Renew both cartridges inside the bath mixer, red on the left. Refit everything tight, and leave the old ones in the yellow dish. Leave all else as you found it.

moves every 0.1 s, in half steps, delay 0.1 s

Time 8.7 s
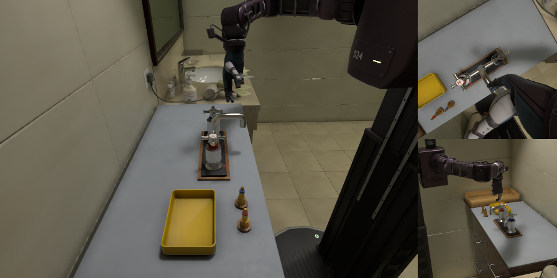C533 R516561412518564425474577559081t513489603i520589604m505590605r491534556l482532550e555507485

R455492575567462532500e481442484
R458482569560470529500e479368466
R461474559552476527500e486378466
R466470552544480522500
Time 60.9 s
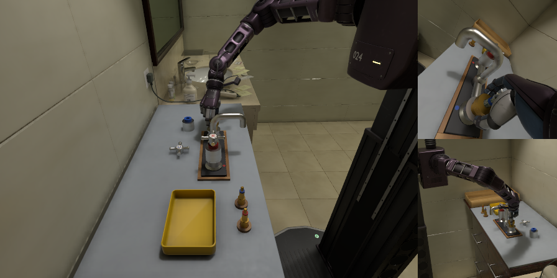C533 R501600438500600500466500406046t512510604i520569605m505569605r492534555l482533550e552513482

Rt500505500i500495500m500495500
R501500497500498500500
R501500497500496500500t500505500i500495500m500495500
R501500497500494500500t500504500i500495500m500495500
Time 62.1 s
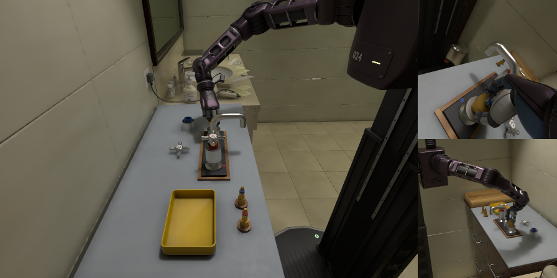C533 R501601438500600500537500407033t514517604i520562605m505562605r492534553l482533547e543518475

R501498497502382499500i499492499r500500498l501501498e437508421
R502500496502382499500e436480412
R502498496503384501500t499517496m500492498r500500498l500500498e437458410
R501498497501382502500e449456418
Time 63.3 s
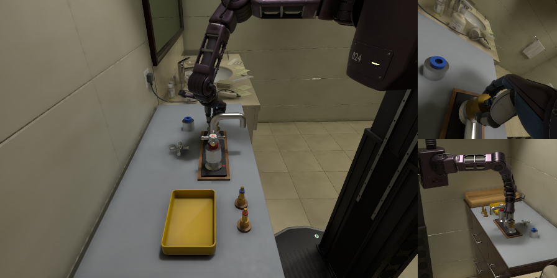C533 R501600438500600500539500592033t513516604i520561605m505562605r492535548l482534543e522505444

R503496498500384500500
R505496497498382501500
R503498498498382501500
R503498498498382501500
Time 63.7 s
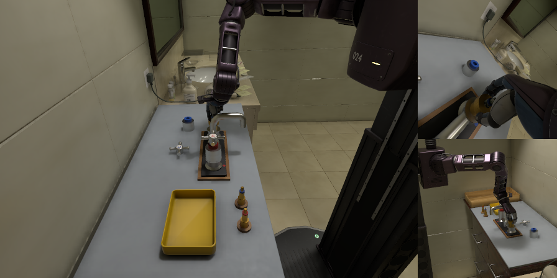C533 R501600438501600500462500593033t512516604i520561605m505562605r492535548l482534543e525503452

R505498497498382501500e570522605
R505498497498382501500
R505498497498384501500
R505500497498384501500
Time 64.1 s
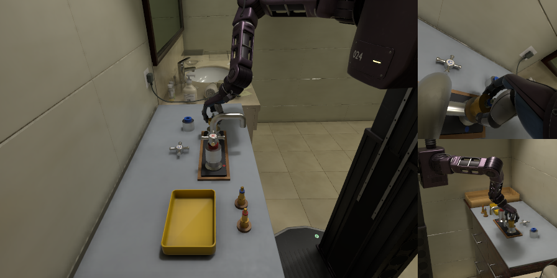C533 R501600438501600501408500539033t511516604i520561605m505562605r492535548l482534543e537506469

R504498500498388501500t502517496m500491497r500501499l500501499e626556596
R503496505498392501500e593536562
R504496502498394501500e535496523
R502492499497424502500e505482504
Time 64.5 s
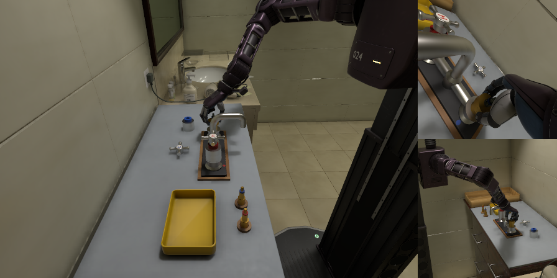C533 R501600438501600501403502474033t513517604i520562606m505563605r492535547l482535543e555513484

R499488498e501484502
R501484497497490502500e509488506
R502480499e508492505
R501484497t500515497i499491498
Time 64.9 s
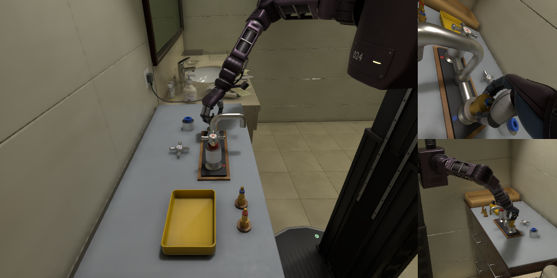C533 R501598438500600500418500443033t513517604i520562606m505563605r492536547l482535542e556510485

Rt500510498i499493498m500492498
R502496496
Rt500511498i499494499m500493498
Rt500512498i499495499
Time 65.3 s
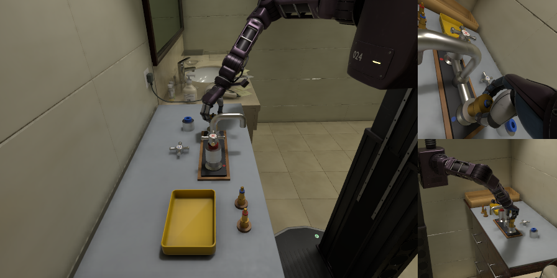C533 R501597438500600500418500443033t512516604i520561605m505562605r492536547l482535542e557509486

hold
R501488497
R501462497t501511499i500496500m500495499e518488510
R489440497500504500500e525486513
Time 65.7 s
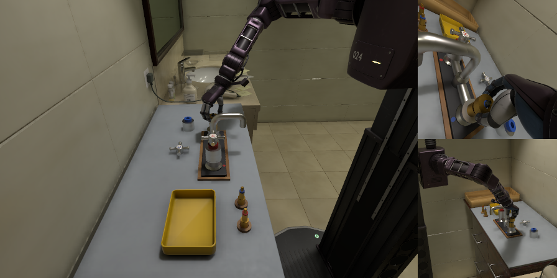C533 R501596438500600500418500443033t512516604i520561605m505562605r492536547l482535542e557509486

R466434498500512500500e509490506
R442460498502520499500t501510498i499496499
R422506496503526501500
R420550496503528501500
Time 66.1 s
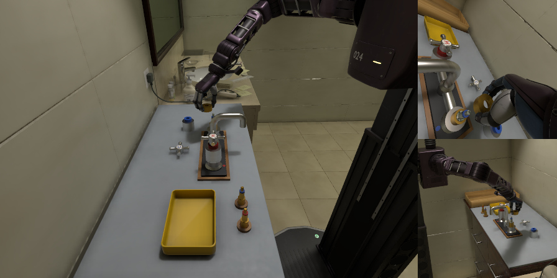C533 R493586438500600500413500451033t513516605i520561606m505562605r492536547l482535542e558506487

R425576497501524502500t500511498i499495499m500494498
R435586498501522502500t500512498i499494499m500493498
R442590498501520502500t501513498
R451586497501518502500
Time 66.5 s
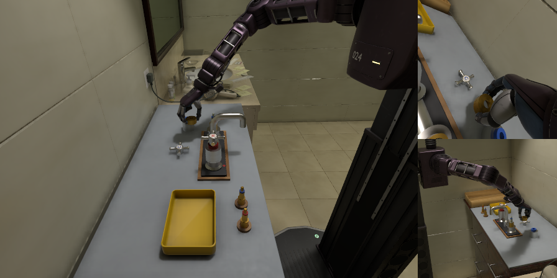C533 R479600438501600501406501466033t512516604i520561605m505562605r492536547l482535542e546514478

R461578498501514502500
R473566498501510502500
R486550500501506502500
R496532500
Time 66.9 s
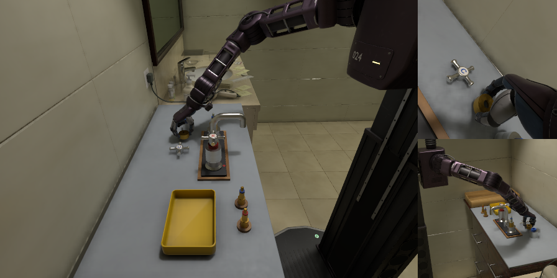C533 R471615438501600501403501475033t513516605i520561605m505562605r492536547l482535542e538525468

R500516500
R502504499t500509498i500496499m500495498
Rm500495499
Rl500500501
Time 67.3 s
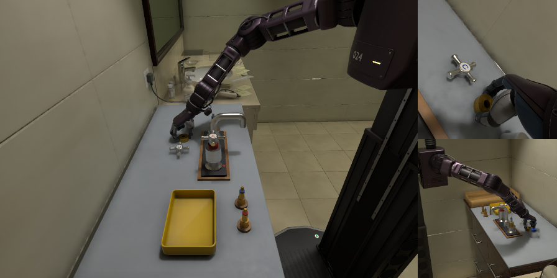C533 R471618438500600502403500475033t513516605i520561605m505562605r492536547l482535542e538529465

Rt500507499i499497500m500496499
R502500499500502500500t500503500i500499500m500498500l500499500
Rt500499500i500501500m500501500l500500499
R502500499500502500500t500497500i500503500m500503500
R502496499500502500500t500495500i500505500m500505500
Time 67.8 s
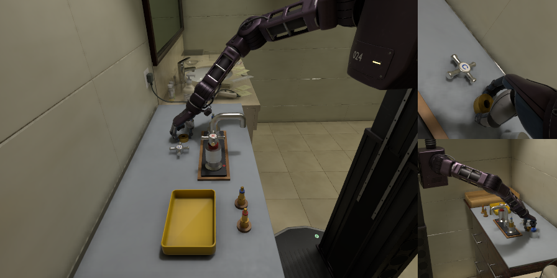C533 R471618438500600502403500476036t513514604i520562605m505563606r492536547l481535542e538529465

R502472499t500495500i500506500m500506500r500498502l500500502
R503444498498502501500t500497500m500503500r500499505l500499503
R518418498498504501500r500499504l501499504
R536406497498508501500r500500503l501498505
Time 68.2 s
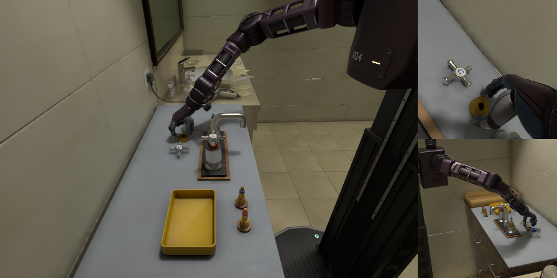C533 R471611438500600501403500477046t512510604i520568605m505569605r492534550l481535544e539526468

R556406499500512500500r500500502
R570412499499516498500l500499503
R581420497499520498500r500500502
R585430497500522500500l500500501
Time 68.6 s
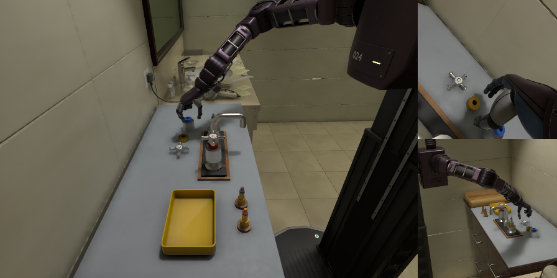C533 R482594438500600500401500486046t512510604i520569605m505568605r492534552l482533549e548518479

R583450498500520500500r500500502
R578470496499518498500
R560492498499514498500r500500502
R541508498501510497500
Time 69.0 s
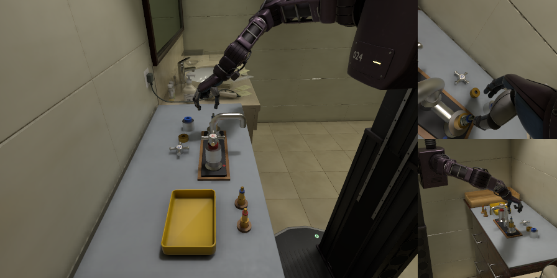C533 R497585438499600500400499499046t512510604i520569605m505568605r492534554l482533549e559514487

R522510498
R508504497500502500500
hold
hold
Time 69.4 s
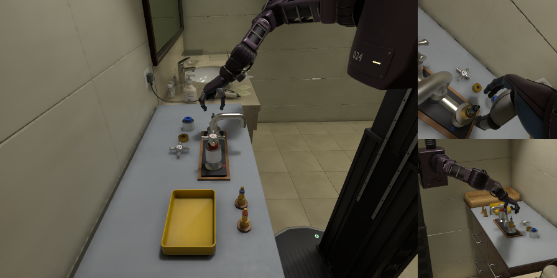C533 R501586438500600500400500503046t512510604i520569605m505568605r492534556l482533550e561515488

hold
R502516499t500511500i500489500m500489500
R502532499t500504500i500498500m500498500
R501544497t501509499i499496500m500496499r500500498l501500499e485512491
R501544497t500504500i500495500m500495500r499500500l501500501
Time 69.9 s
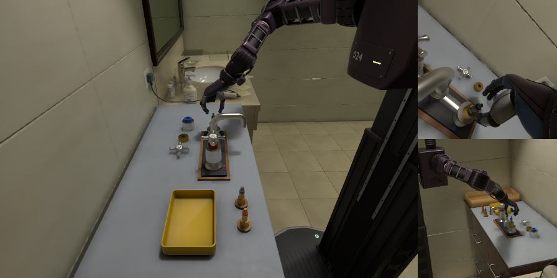C533 R501590438500600500400500503035t512516605i520563605m505563606r492534556l482533549e561516487

R501538497i500495500m500495500
R502530499t500503500i500495500m500496500r500500501l500500501
R501516497t500504499
Rt500501500m500499500
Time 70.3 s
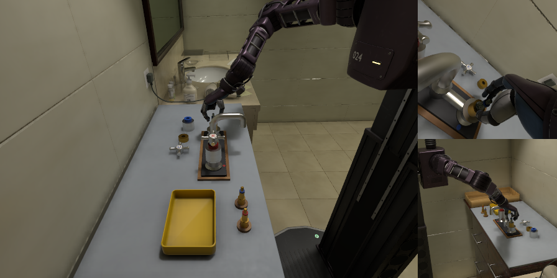C533 R501597438500600500400500503026t513520604i520558605m505559605r491534556l482533550e558519486

Rt500503499i500498499m500497499r500500499
Rt500498501i500500499m500499500r500499500
R502498499t500499500i500501500
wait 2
R499498498r500501500
hold
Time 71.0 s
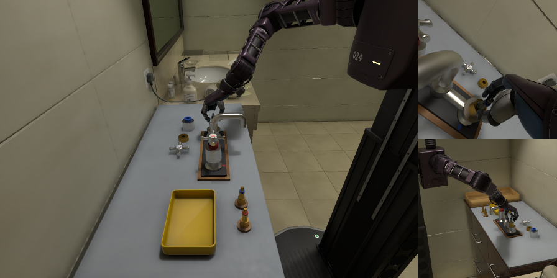C533 R501598438500600500400500503024t513521604i520558605m505557605r492533556l482533550e558519485

hold
hold
Rt500504500i500495500m500495500
hold
R502500499i500495500m500495500
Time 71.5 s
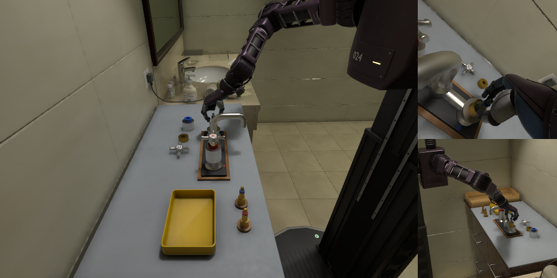C533 R501598438500600500400500503021t513522604i520556605m505555605r492534556l482533550e558519485

Rt500503500i500495500m500495500
Rt500503500i500495500m500495500
R501500497i500495500m500495500
Rt500503501i500495500m500495500
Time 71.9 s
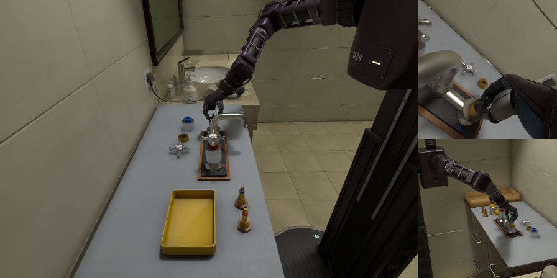C533 R501598438500600500400500503011t513526604i520550605m505549605r492534556l482533550e558519485

Rt500499501i500494500m500499500
Rt500502499i499498499m500498499
Rt500505498r500500498l500500498
hold
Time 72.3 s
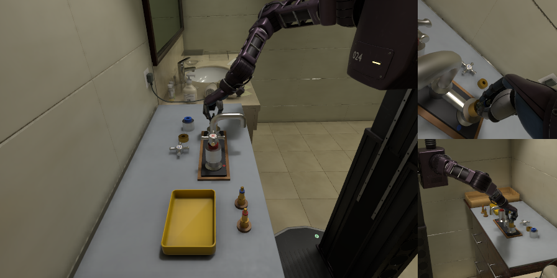C533 R501598438500600500400500503009t513526605i520547606m506547606r492534556l482533550e558519485

R502492499r500500497
R502480499t501503499l500500498
R501456497r500500498
R500434493r500501498l500501498
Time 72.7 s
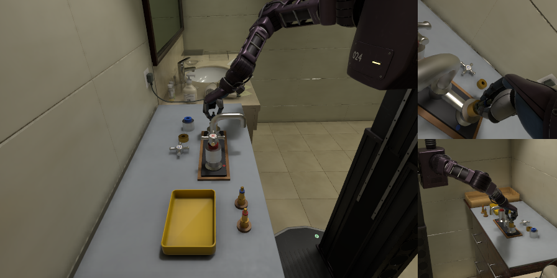C533 R501596438500600500400500503009t513527604i520548605m506548606r492534553l482533548e559518486

R499412475500498500500
R495402454502494499500
R493404436502492499500
R490410426500492500500
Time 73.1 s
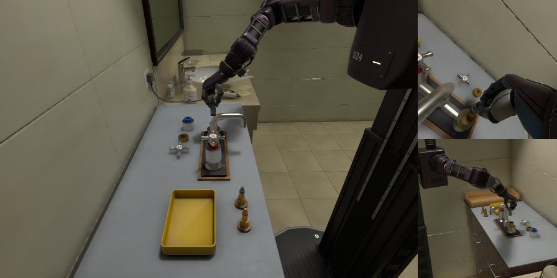C533 R500579433500600500400500501009t513526604i520548605m506547606r492535551l482534546e560513487

R488424413500490500500e442468468
R487444402500488500500e430476452
R486476394502488499500t499504499e420490439
R484504387499488498500e419506426
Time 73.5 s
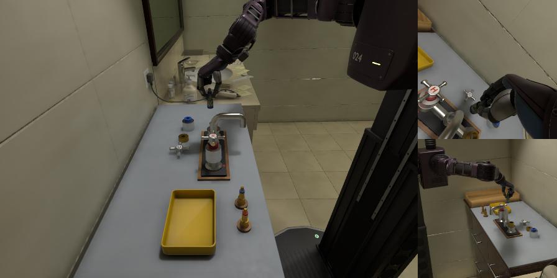C533 R498566418499600500400499495009t513526604i520548605m506547606r492535551l482534546e549508481

R485522385500486500500e421514417
R486528386498486501500e429516417
R487532388500486500500e436520412
R485532389500486500500e442508407
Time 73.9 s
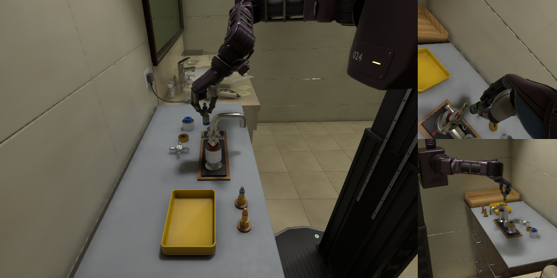C533 R495570394500600500401500485009t513527604i520548605m506548606r492535551l482534546e533510465

R487536388500486500500e449508402
R486540391498488501500e459516403
R487544392498488501500
R489546394498488501500
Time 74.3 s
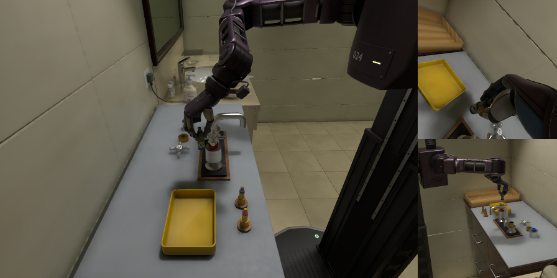C533 R492576375501600501403501477009t513527604i520548605m506548606r492535551l482534546e523513445

R489548394499488503500
R486546394499488503500
R487546395498486501500e500548406
R486546398500488500500
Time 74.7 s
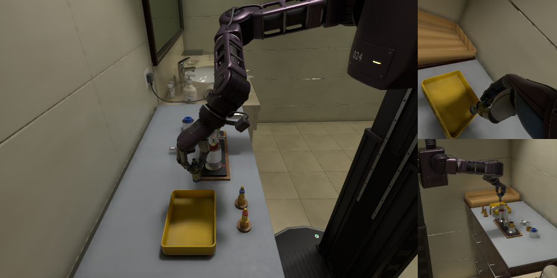C533 R488587352500600500405500468009t513527604i520548605m506548606r492535551l482534546e519520426

R489544410500490500500
R490538424499490503500
R494532445
R497526464499496503500
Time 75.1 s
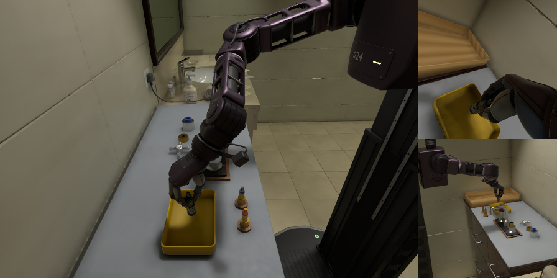C533 R486595335501600500408501461009t513527604i520548605m506548606r492535551l482534546e521527408

R498516485
Rm499497498
hold
hold
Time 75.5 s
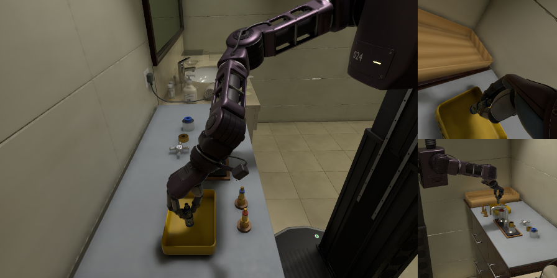C533 R485598332500600500408500460009t513527604i520548605m505547605r492535551l482534546e523530403

R504514500e506522499
R504530500500500504500e513540499
R504544500i500499500m500499500e520554495
R503544498501500506500e524550492
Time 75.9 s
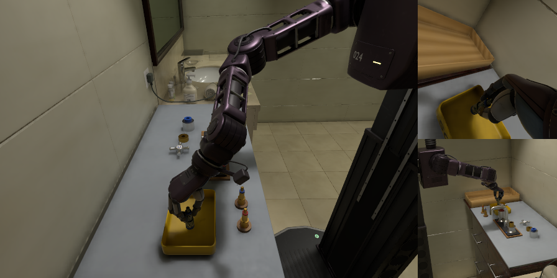C533 R486602332498600501408499460008t513527604i520548605m505547605r492535551l482534546e524533403

R505538497e521542492
R504528500502500503500e516530495
Ri500497499m500497499
R503504501
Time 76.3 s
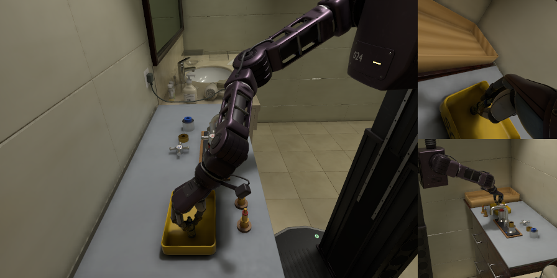C533 R486609332497600502408498460009t513527604i520548606m505548605r492535551l482534546e528542401

R502500499
hold
hold
Rt500502500i500499500m500499500
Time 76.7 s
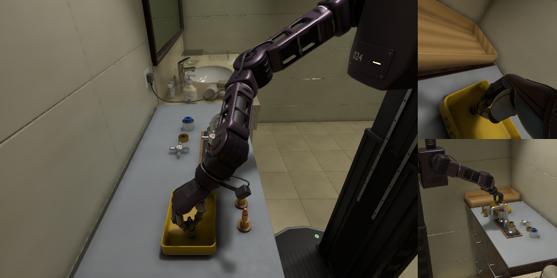C533 R486609332496600502408497460008t513527604i520548605m505547605r492535551l482534546e528542401

Rt500501500i500501500m500501500e506510501
R502500499500502500500t500498500i500502500m500502500
Rt500496500i500505500m500504500
R502498499501504502500t500491500i500510500m500511500r500500501l500500501e504508500
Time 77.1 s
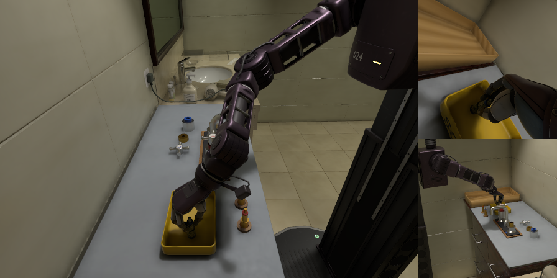C533 R486609332496600502408497461011t512525604i520549605m505549606r492535551l482534546e529544401

R502494499t500493500r500500502l500499502
R502470499499502498500t500498500
R504442502497500495500r500500502l501499502
R522430517e472460543
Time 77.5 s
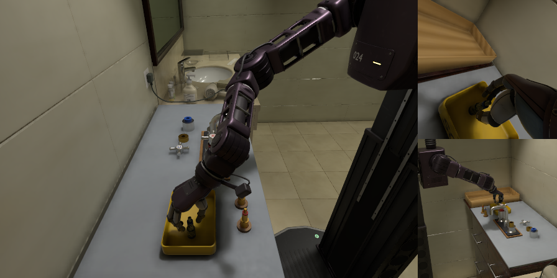C533 R486608332496600502407497462027t512519604i520558605m505559606r492535553l482533548e529544402

R547436534499498494500r500500502l500500501
R572460552l500500501e480474574
R587484561499496498500m501499500r500499501l500500501e483474572
R595502566e486470565
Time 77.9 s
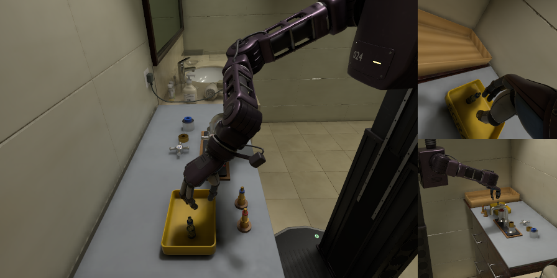C533 R496596339499600500408499462026t512520604i520559605m505559606r492535555l482533549e524537413

R594504564502496499500r500499501e487462551
R585508558e487460536
R571510550501498497500e489462521
R553514536e491470508
